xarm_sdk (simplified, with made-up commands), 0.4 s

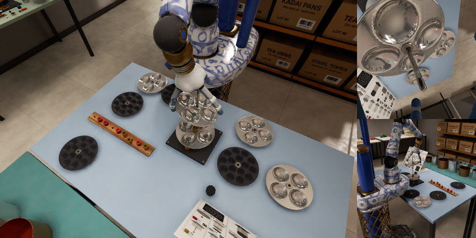R 406 167 1049, -24 23 -94, -66 67 33, 142, tips 0 -92 140, 77 44 141, -77 43 143. Base. Camera 783 338 1515, -48 -33 -82, -53 85 -3
arm.set_servo_cartesian([405.7, 167.1, 1049.1, 160.8, -0.6, -135.2])
arm.set_gripper_position(850)
arm.move_thumb(0.0, -92.1, 140.0)
arm.move_index(77.5, 43.8, 141.0)
arm.move_middle(-77.4, 43.4, 142.5)
base.move(0.0, 0.0, 0.0)

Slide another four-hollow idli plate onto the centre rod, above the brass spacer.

arm.set_servo_cartesian([409.6, 163.6, 1060.3, 146.8, -0.4, -135.0])
arm.move_thumb(0.0, -87.8, 141.9)
arm.move_index(77.2, 43.8, 141.1)
arm.move_middle(-77.4, 43.5, 142.5)
base.move(-0.1, 0.1, 0.0)
